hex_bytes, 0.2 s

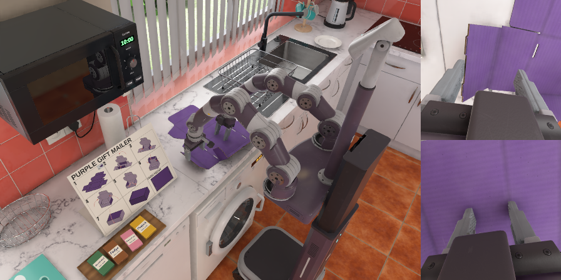R 86 1209 1312, -21 95 -22, -72 0 70, 55. L -48 1151 1125, -2 99 15, 71 -9 70, 82. Base. Camera 2137, 2 69 73, 100 -2 0

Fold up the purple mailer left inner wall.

7FE7FB7FC8008008006A18099017666AF8D87B8262800800800
